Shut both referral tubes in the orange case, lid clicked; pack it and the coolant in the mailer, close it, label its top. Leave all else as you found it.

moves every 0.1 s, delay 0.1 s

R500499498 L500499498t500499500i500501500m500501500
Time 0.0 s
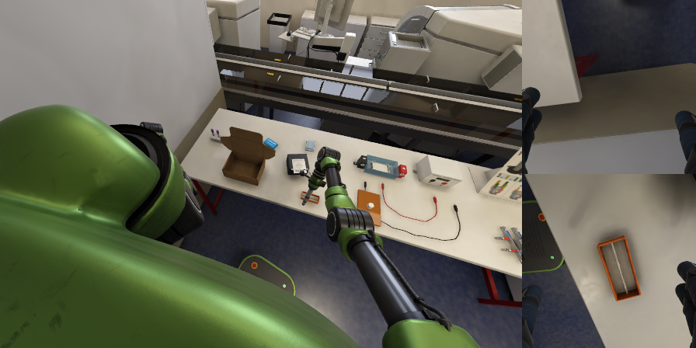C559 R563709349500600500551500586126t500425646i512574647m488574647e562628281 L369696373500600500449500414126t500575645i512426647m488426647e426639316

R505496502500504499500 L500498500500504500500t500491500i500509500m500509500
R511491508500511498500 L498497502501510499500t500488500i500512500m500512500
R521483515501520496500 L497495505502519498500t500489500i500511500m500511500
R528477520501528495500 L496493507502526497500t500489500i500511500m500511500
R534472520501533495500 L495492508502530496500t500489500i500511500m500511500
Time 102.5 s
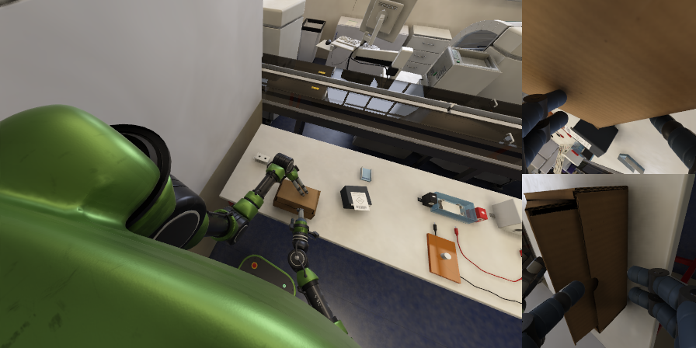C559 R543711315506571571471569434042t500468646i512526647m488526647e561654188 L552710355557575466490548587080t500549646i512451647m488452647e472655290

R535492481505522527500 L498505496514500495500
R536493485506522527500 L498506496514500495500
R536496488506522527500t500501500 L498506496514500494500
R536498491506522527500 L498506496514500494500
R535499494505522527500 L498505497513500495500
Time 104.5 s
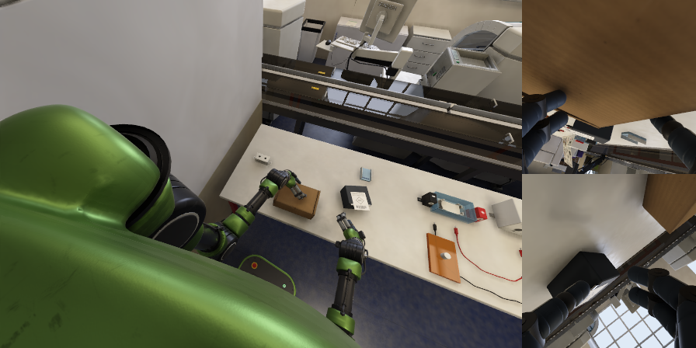C559 R602709313514547587429443542037t500473646i512526647m488526647e543655195 L552712355567573488494521598080t500549646i512451646m488452647e463657277

R531500505508521528500
R532502505507521528500 Li500507502
R532504504508520528500
R532506504508520527500
R531509503507519526500
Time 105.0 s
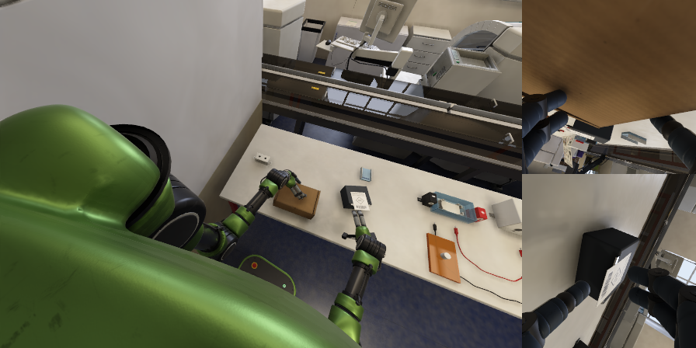C559 R616710315522544587473417548037t500473646i512526647m488526647e547657206 L552712355567573488494521598080t500549646i512451647m488452647e463657277

R529510503507517525500
R524509502506514521500 Li500507501
R518507502505511516500 Li500508501
R510504501
R504502500501503504500
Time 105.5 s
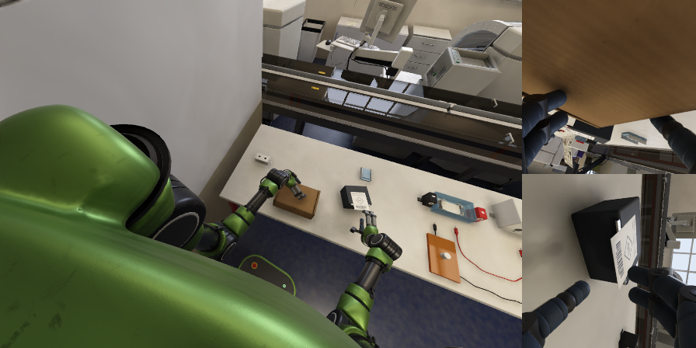C559 R627713316527543586511410542037t500473646i512526647m488526647e553658215 L552712355567574488495521598080t500549646i512451647m488452647e462657277

hold
hold
Li500508500
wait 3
R499500500 Li500509501
R499501500
hold
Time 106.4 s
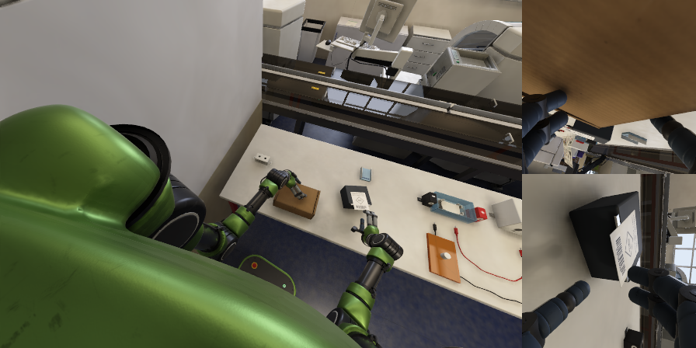C559 R627714316528543586513410541037t500473646i512526647m488526647e554658216 L552712355567573488495521598080t500549646i512451646m488452647e462657277

hold
hold
R500500507t500504500i500495500m500496500 L500493499
R500501515t500505500i500494500m500495500 L498480500503500501500
R501501521t500505500m500495500 L486469503507501502500
R501501522t500505500i500494500m500495500 L472466504511504504500i500498500
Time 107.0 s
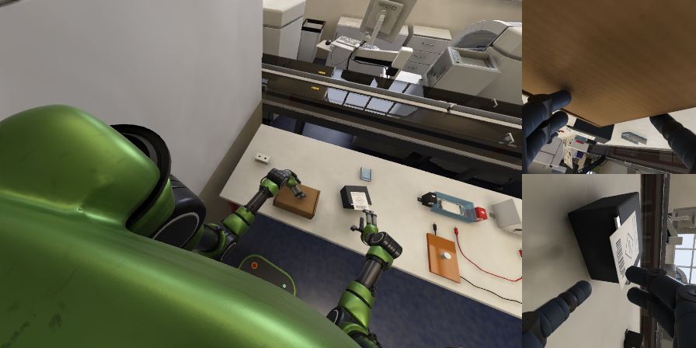C559 R627714318528543586513410541031t500475646i512523647m488524647e555658217 L552710354566574488494521598077t500549646i512457647m488452647e462657277

R500500521t500505500i500494500m500495500 L458472503514506505500i500494500
R499500519t500505500i500494500m500495500 L453479502514507506500i500493500
R499499513t500505500i500494500m500495500 L457486502513506505500
Rt500505500i500494500m500495500 L467490502510504504500i500497499
R500500502t500505500i500494500m500495500 L480494501506503503500
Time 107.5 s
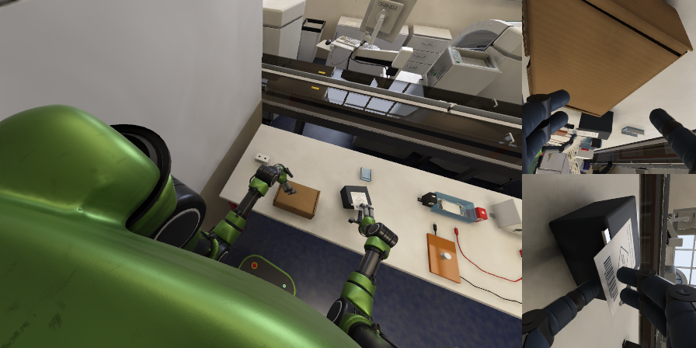C559 R628715327528543586513410541017t500482646i512515647m488517647e559657222 L536699356560580497501503600079t500549646i512453647m488452647e455658268

Rt500505500i500494500m500495500
Rt500505500i500494500m500495500
Rt500505500i500494500m500495500
Rt500505500i500499499m500495500
Rt500505500m500495500
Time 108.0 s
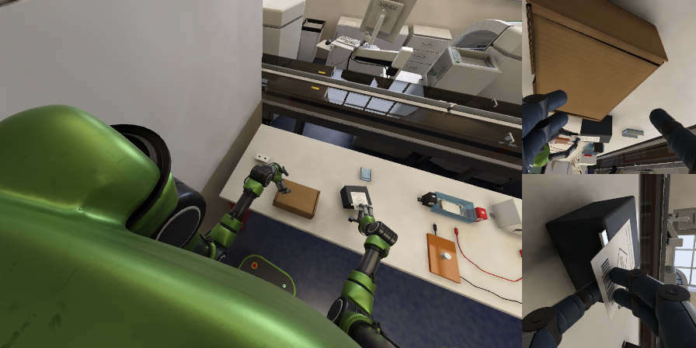C559 R628715328528543586513410541003t500490646i512508648m488510647e560657223 L531698356558581500503498600080t500549646i512452646m488452647e454658265

Rt500502499i500495498m500499499
Rt500505498i500492498m500496498
Rt500507496i500490497m500494497 L500500500
Rt500509496m500493497
R499500499499500500500
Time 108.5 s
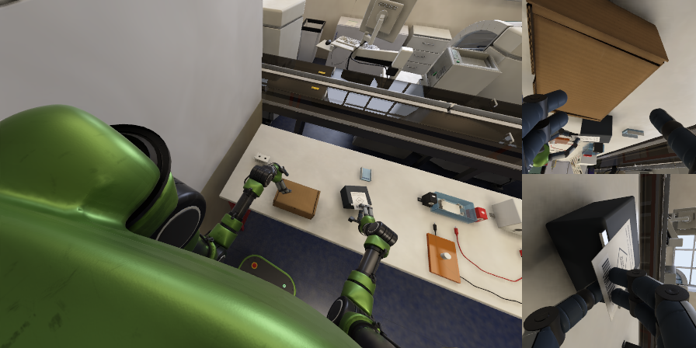C559 R628715328528543586513410541000t500491646i512508647m488509647e560657223 L531698357558581500503498600080t500549646i512452646m488452647e454658265

hold
Rt500507496
Ri500491496
hold
hold
